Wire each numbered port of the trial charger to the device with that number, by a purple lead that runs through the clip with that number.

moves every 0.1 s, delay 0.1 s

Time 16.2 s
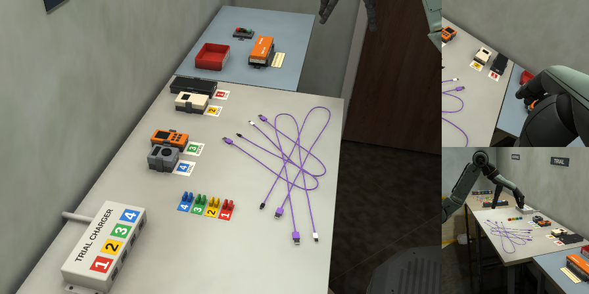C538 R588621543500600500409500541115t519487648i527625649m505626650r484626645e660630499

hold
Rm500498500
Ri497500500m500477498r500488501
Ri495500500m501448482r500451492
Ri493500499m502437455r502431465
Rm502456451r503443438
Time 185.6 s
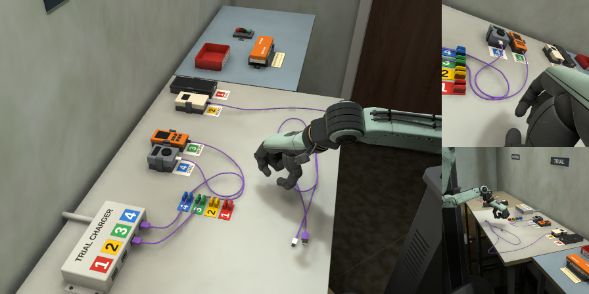C538 R533682443491600496434497575010t522536629i523578630m508552589r487549580e646631433

R515501459498486499500
R514502459498487499500
R513503460498488499500
R513505462499488499500
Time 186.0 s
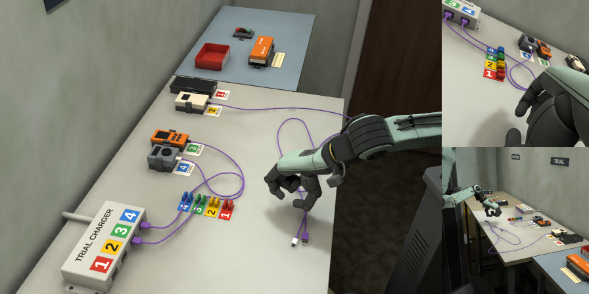C538 R540682425493600494421498561010t522536629i523578630m508552589r487549580e650628446

R510509469499491499500
R506514478
R502511488499498499500
R501504495
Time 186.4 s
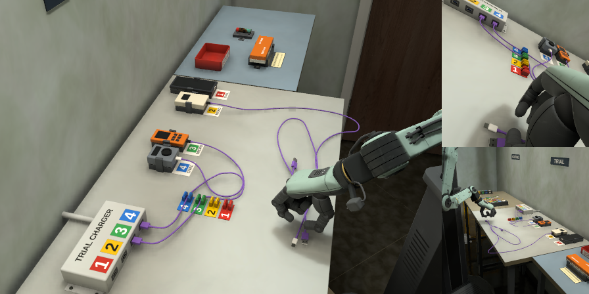C538 R543686414495600493415499552010t522536629i523578630m508552589r487549580e645628456

R500500499499500500500
hold
R500501500
R497505494500500501500
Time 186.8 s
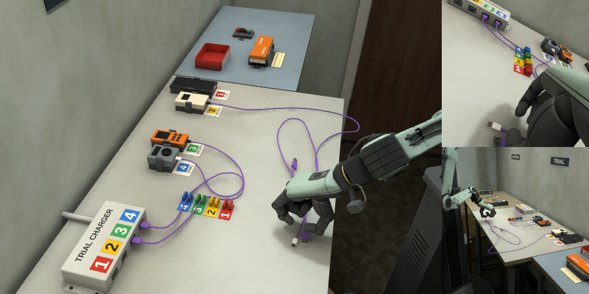C538 R543686413495600492415500552010t522536629i523578630m508552589r487549580e644628456

R493510487499500503500
R492513486499500503500
R494513489
R495510496500500501500
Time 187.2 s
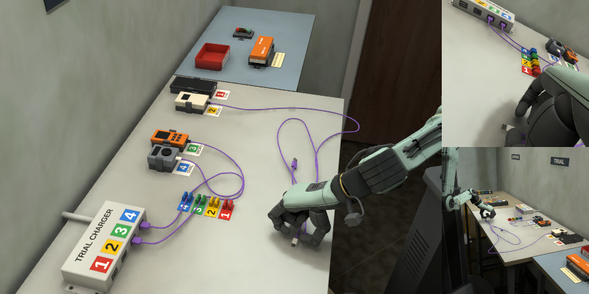C538 R540691408491599491415497552010t522536629i523578630m508552589r487549580e641630456

R494507501500501501500
R493504503
R491501505500502500500
R492500507500503500500
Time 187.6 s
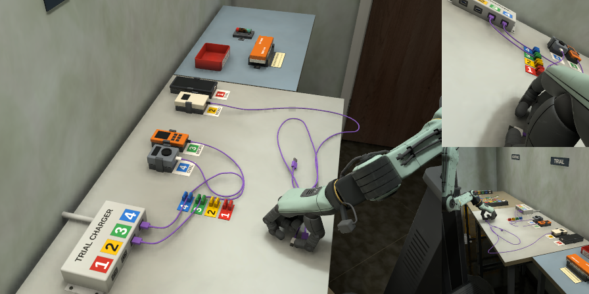C538 R537694409491599491415497553010t522536629i523578630m508552589r487549580e639631454

R493500508500504500500
R496500508500505500500
R499500509500505501500
R501500510501506501500
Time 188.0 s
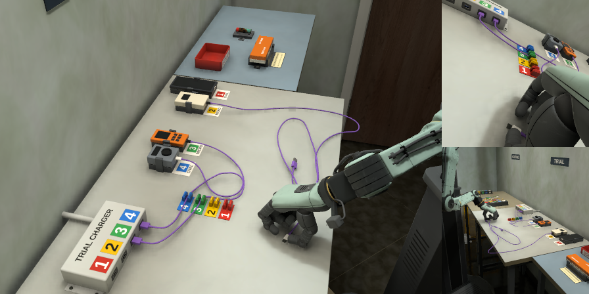C538 R535694412490599491419497559010t522536629i523578630m508552589r487549580e639631451

R502500510501506500500
R501499506
hold
hold
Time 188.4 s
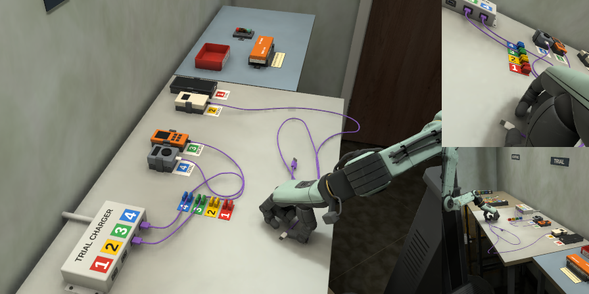C538 R535694416489599493423496563010t522536629i523578630m508552589r487549580e640631450

hold
hold
R503501501501506501500t500503500i500497500
R506501502502511501500t500502500i500499500
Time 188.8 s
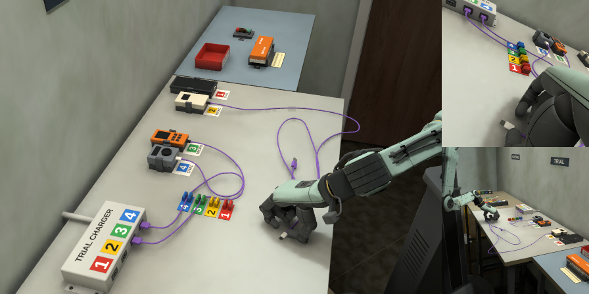C538 R536694416489599493424496564010t522536629i523578630m508552589r487549580e640631450

R506501502502512500500t500504499i500497499m500500498r500500498
R505501502502511500500t500506497i501494497m500500496r500500496
R504501501t500507497i501493497
Rm500500496r500500496
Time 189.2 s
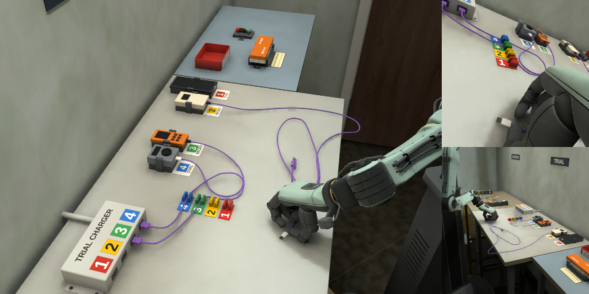C538 R538694416487599498435494576002t523541627i524572628m508552586r487549577e635632451

Rt500504499i500497499m500500496r500500497
Rt499494503i499505503m500499504r500500505
Rt499492504i499505503m500498505
Rt499491504m500499504
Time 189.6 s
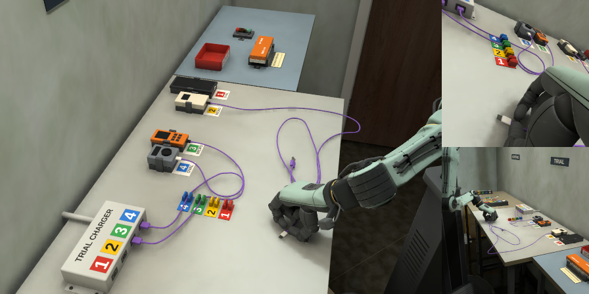C538 R538694417487599498435493576000t522543626i524572629m508551586r487548577e635632452

Rt500498503i500499501m500501502r500500501
Rt500505500i500496500
Ri501495500
Rt500506499i501495500
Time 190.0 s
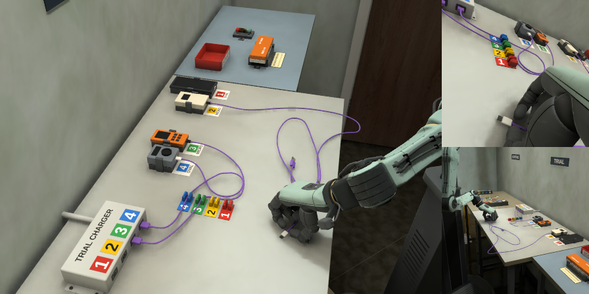C538 R538694416488599498435494576001t522541629i524571631m508552589r487548580e635632451

Ri501495500
Rt500503500i500495500
Rt500499499i500499499
Rt500502497i500497497m500500499r500500498
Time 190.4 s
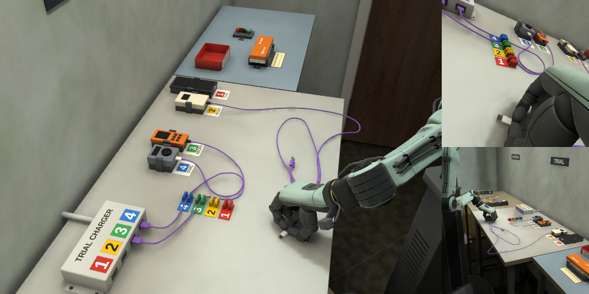C538 R538694417488599498435494576000t522544629i525567632m508552589r487548580e635632452

R499501500t500506496i501494496m500500496r500500496
Rt501506497i501494497
Rt500503499i500497499m500500496r500500496
R500500500500501500500t500501500i500499500m500500496r500500497
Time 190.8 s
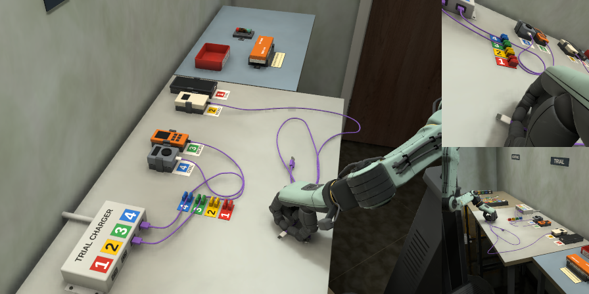C538 R538694417488599498435493576000t523546627i525564629m508552586r487548576e635633451

R500501500m500500496r500500497
Rt500502500i500498500m500500496r500501497
R500501500m500500496r500501497
R500501500m500501497
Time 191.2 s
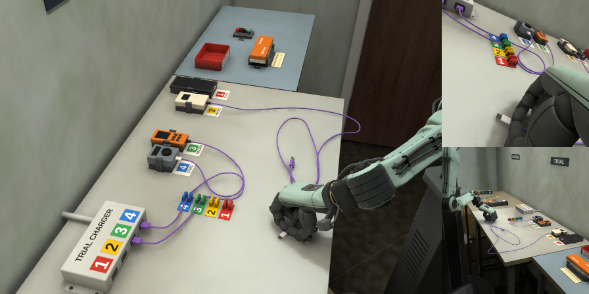C538 R538694417488599498436493577000t522546628i525564630m508552580r487549572e635633451

R500502500t500503499i500497499r500501498
Rm500501499
R500501500t501504498i501496498m500501498r500501498
Rt501505498i501495498r500501498
Rt501506497i501494497
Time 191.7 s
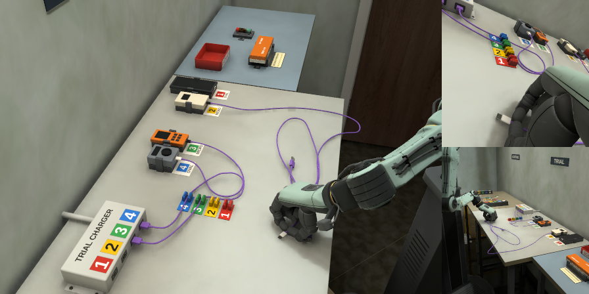C538 R538695417487599498436493577000t522546628i525564630m508554577r487551569e635633451

Rt501507497
Ri501493497
R500499500
R500490502i501493496
